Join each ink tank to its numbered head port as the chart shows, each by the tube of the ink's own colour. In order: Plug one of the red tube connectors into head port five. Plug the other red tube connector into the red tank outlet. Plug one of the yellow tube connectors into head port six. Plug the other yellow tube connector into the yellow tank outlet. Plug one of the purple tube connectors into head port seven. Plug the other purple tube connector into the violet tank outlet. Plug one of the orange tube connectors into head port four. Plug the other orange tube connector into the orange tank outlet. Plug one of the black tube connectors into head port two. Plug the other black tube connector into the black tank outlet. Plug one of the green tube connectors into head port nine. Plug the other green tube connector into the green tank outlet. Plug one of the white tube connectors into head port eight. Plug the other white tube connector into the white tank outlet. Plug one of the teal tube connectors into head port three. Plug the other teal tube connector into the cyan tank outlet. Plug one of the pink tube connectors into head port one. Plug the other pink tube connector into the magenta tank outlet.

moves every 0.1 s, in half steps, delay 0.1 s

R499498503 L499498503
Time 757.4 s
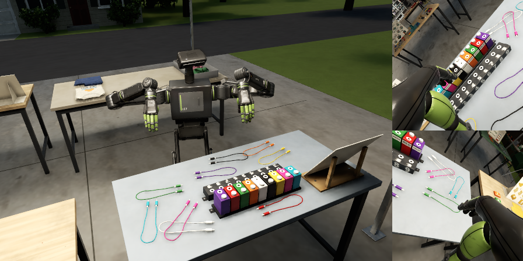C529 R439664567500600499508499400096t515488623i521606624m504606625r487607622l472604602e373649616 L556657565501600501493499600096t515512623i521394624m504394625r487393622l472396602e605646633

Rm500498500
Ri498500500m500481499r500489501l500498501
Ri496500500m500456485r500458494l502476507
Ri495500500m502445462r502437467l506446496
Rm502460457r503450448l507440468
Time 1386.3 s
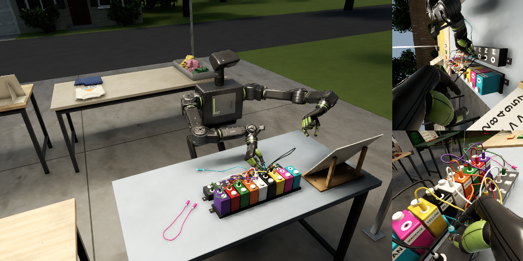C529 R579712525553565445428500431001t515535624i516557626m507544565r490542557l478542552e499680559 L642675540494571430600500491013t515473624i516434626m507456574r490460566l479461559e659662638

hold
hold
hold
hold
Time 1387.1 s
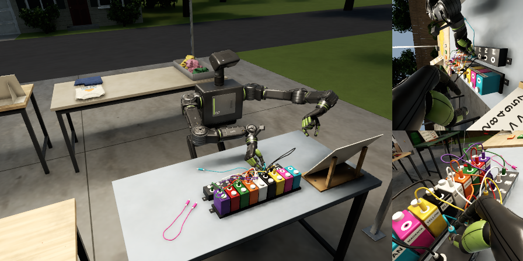C529 R579712525553565445428500431001t515535624i516557626m507544565r490542557l478542552e499680559 L642675540494571429600500491013t515473624i516434626m507456574r490460566l479461559e659662638

hold
hold
hold
hold
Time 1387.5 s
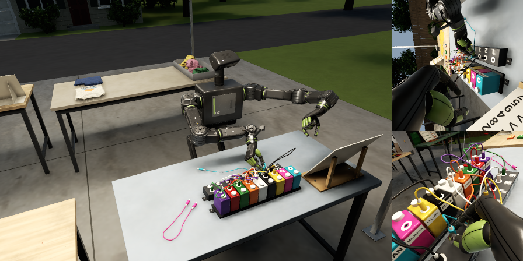C529 R579712525553565445428500431001t515535624i516557626m507544565r490542557l478542552e499680559 L642675540494571429600500491013t515473624i516434625m507456574r490460566l479461559e659662638

hold
hold
hold
hold
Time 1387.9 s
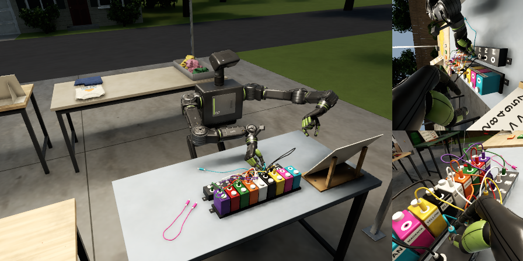C529 R579712525553565445428500431001t515535624i516557626m507544565r490542557l478542552e499680559 L642675540494571429600500491013t515473624i516434626m507456574r490460566l479461559e659662638

hold
hold
hold
hold
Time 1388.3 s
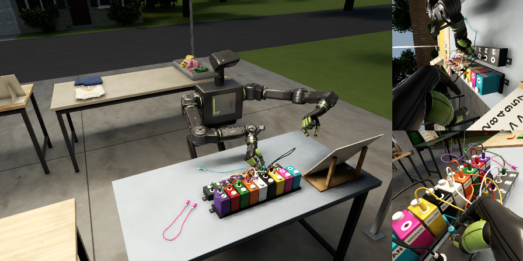C529 R579712525553565445428500431001t515535624i516557626m507544565r490542557l478542552e499680559 L642675540494571429600500491013t515473624i516434625m507456574r490460566l479461559e659662638

hold
hold
hold
hold
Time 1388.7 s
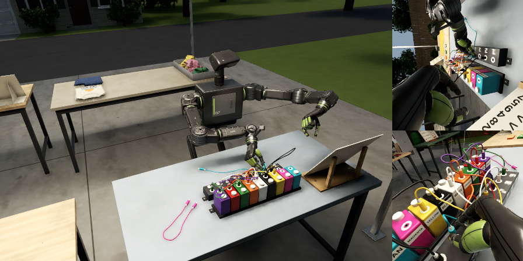C529 R579712525553565445428500431001t515535624i516557626m507544565r490542557l478542552e499680559 L642675540494571429600500491013t515473624i516434626m507456574r490460566l479461559e659662638

hold
hold
hold
hold
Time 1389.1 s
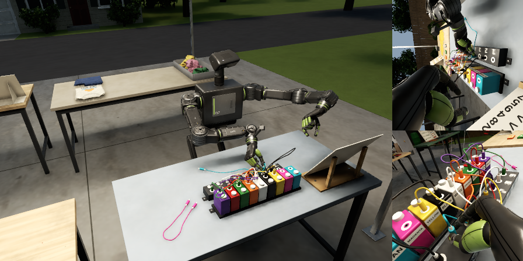C529 R579712525553565445428500431001t515535624i516557626m507544565r490542557l478542552e499680559 L642675540494571429600500491013t515473624i516434626m507456574r490460566l479461559e659662638

hold
hold
hold
hold
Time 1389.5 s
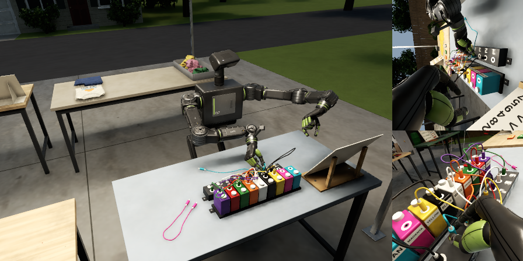C529 R579712525553565445428500431001t515535624i516557626m507544565r490542557l478542552e499680559 L642675540494571429600500491013t515473624i516434626m507456574r490460566l479461559e659662638

hold
hold
hold
R497502499
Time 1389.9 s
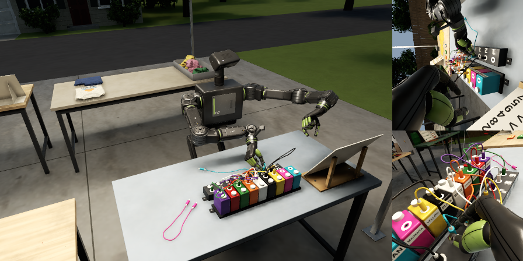C529 R579712525553565445428500431001t515535624i516557626m507544565r490542557l478542552e499680559 L642675540494571429600500491013t515473624i516434626m507456574r490460566l479461559e659662638

R497506499
R496508500
R496506501
R498506501
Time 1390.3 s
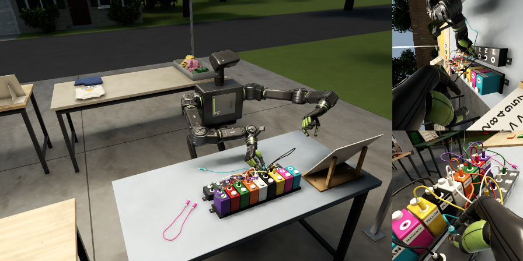C529 R579713524553565445428500431001t515535624i516557626m507544565r490542557l478542552e498681559 L642675540494571430600500491013t515473624i516434626m507456574r490460566l479461559e659662638

R499506503e501514504
R499504503e501514504
Rt500504499i501495498
Rt500505499i501494498m500501499
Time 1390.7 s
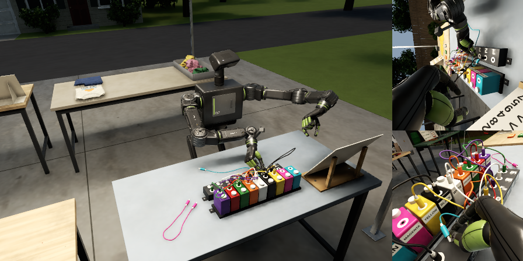C529 R579715525553565445428500431000t516540623i517552624m507544565r490542557l478542552e498683559 L642675540494571430600500491013t515473624i516434625m507456574r490460566l479461559e659662638

Rt499501501i500499501m499499510r500498509l500497508
hold
Rt499503501
Rt500503499i500496499
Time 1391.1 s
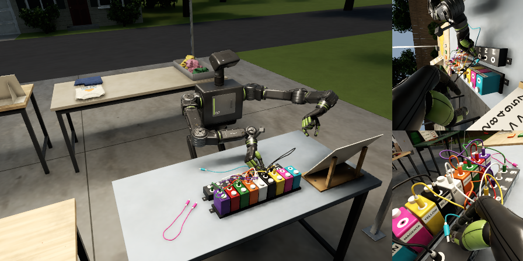C529 R579715525553565445428500431000t515539624i516552626m506543572r490540564l478539558e498683559 L642675540494571429600500491013t515473624i516434626m507456574r490460566l479461559e659662638

Rt501508497i502491497m500500499r500500499l501501499
Rt501505498i501494498r500500499
Rt500496500i499504500l501500500
Rt500489500i498515501m500500501r500500501l500500501
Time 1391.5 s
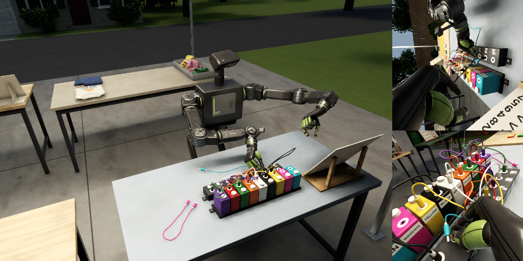C529 R579715525553565445428500431000t515540624i517551625m506543573r490540565l479539559e498683559 L642675540494571429600500491013t515473624i516434626m507456574r490460566l479461559e659662638

Rt500488500i498515500
hold
hold
hold
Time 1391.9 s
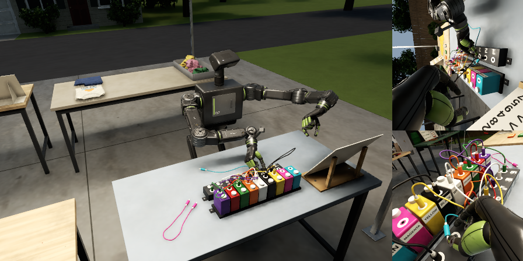C529 R579715525553565445428500431010t515529624i515565626m506543574r490540566l479539560e498683559 L642675540494571429600500491013t515473624i516434626m507456574r490460566l479461559e659662638

hold
hold
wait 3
R490490508500496500500
R480478516500490500500
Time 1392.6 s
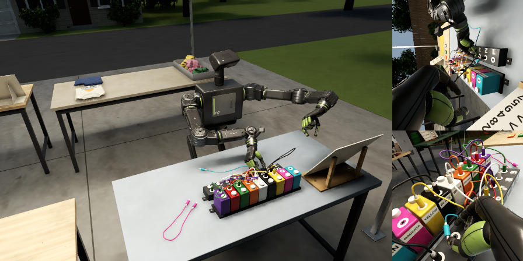C529 R579715525553565445428500431012t515528624i515566626m506543575r490540566l479539560e498683559 L642675540494571430600500491013t515473624i516434626m507456574r490460566l479461559e659662638

R474468523503484501500
R472466528504478505500
R475466531508474510500
R480468531512474515500
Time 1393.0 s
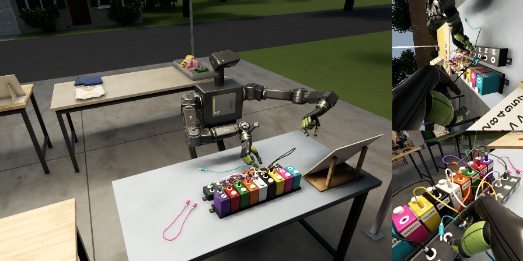C529 R574709530558567454438500421012t515528624i515566626m506543575r490540566l479539560e490680557 L641675540494571429600500491013t515473624i516434626m507456574r490460566l479461559e659662638

R480470531512474519500e469462492
R479470529512474521500
R471476526513476523500
R464482522514480527500
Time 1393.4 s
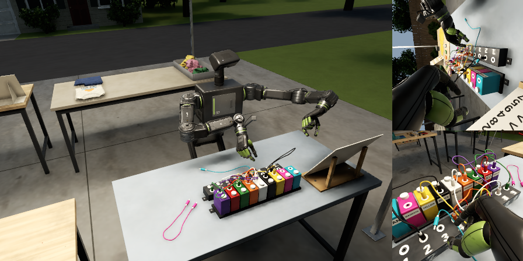C529 R570703538554579472455500411012t515528624i515566626m506543575r490540566l479539560e483673556 L642675540494571429600500491013t515473624i516434626m507456574r490460566l479461559e659662638

R455488517514488531500
R449496511513494534500
R446500510513496534500e485470499 Le497500499
R445502506515498533500e485454501 Le499502498
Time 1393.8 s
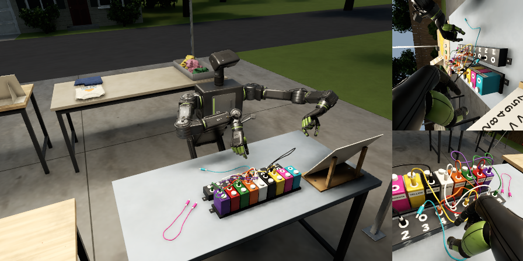C529 R559702541536592485463499407012t515528624i515566626m506543575r490540566l479539560e478667555 L642675540494571429600500491013t515473624i516434626m507456574r490460566l479461559e659662638

R442502505513498534500e484440502
R443502507513498534500e491436505
R443502507513498536500e497436508
R445502506513498536500e497438510
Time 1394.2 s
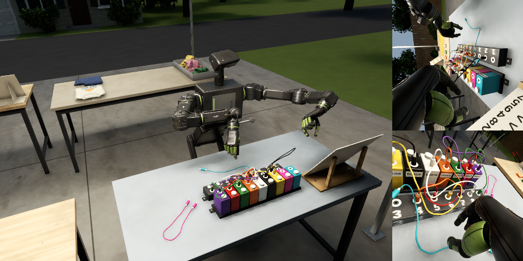C529 R546704543512599495464500407012t515528624i515566626m506543575r490540566l479539560e475655556 L641675540494571429600500491013t515473624i516434626m507456574r490460566l479461559e658663638

R445504506513498534500e498440511
R443504507513498534500e503442514
R442504505513500536500e508444514
R443504507513500536500e514450514
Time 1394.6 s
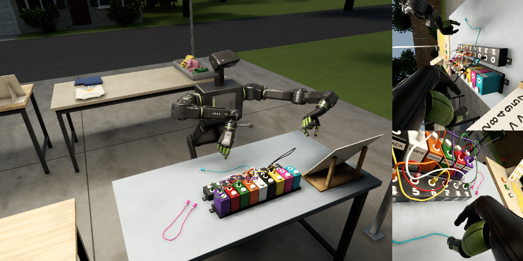C529 R533705545486599505466500406012t515528624i515566626m506543575r490540566l479539560e474642559 L642675540494571429600500491013t515473624i516434626m507456574r490460566l479461559e658663638

R443504507511498534500e516454515
R443506507511498534500e516462513
R443506507513498534500e514482508
R443506507513498534500
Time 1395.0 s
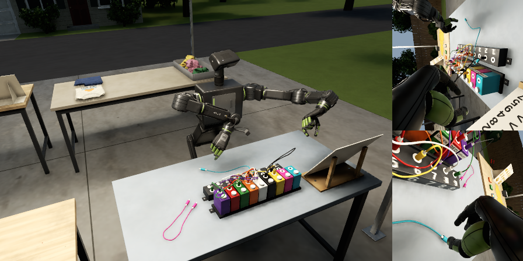C529 R520706546461591514466500406012t515528624i515566626m506543575r490540566l479539560e477632562 L642675540494571429600500491013t515473624i516434626m507456574r490460566l479461559e658663638

R443506507511498534500
R445508508511498534500
R452522508509498531500
R462540506507498523500
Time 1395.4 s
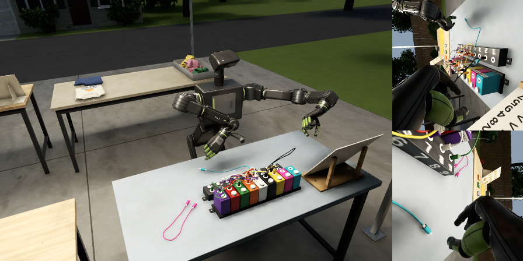C529 R508708548440577521468500405012t515528624i515566626m506543575r490540566l479539560e479632562 L641675540494571429600500491013t515473624i516434626m507456574r490460566l479461559e658663638

R475550503505498513500
R490552502502500506500
R496536501
R499514503
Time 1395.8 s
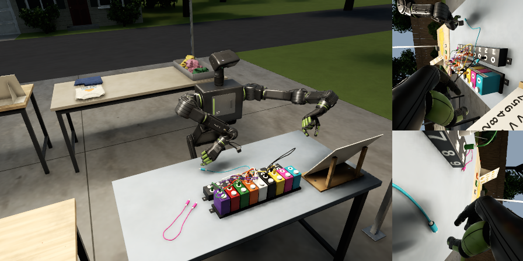C529 R503718548432570523468500405012t515528624i515566626m506543575r490540566l479539560e482639559 L641675540494571430600500491013t515473624i516434626m507456574r490460566l479461559e658663638

hold
hold
R501516502501500502500
R503532501501502504500
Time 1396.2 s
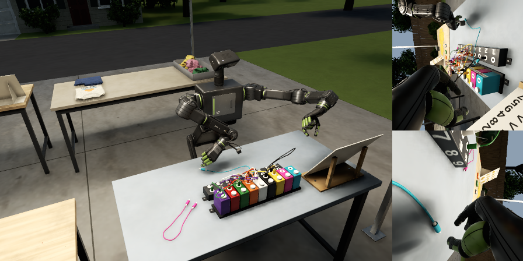C529 R503720549433570522468500405012t515528624i515566626m506543575r490540566l479539560e482641559 L641674540494571429600500491013t515473624i516434626m507456574r490460566l479461559e658663638

R500536500e521524494
R500530500e516518496
R499524503500500500500e514518497
R497520503
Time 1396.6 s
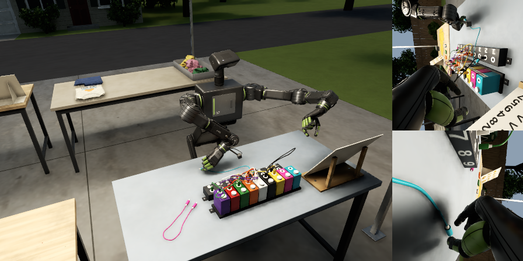C529 R504727548431569524467500406012t515528624i515566626m506543575r490540566l479539560e486645557 L642675540494571430600500491013t515473624i516434626m507456574r490460566l479461559e658663638

R498510501
R498502501
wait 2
Rt500505500i500495500
hold
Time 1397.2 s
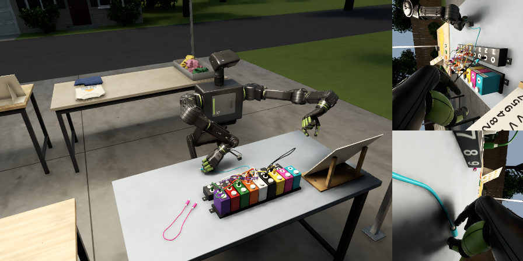C529 R504729549431569524467500406012t515528624i515566626m506543575r490540566l479539560e487647557 L642675540494571429600500491013t515473624i516434626m507456574r490460566l479461559e658663638

Rt501505500i501494500
Rt501504500i501494500
Rt501504500i501494500
Rt500504500i501493500
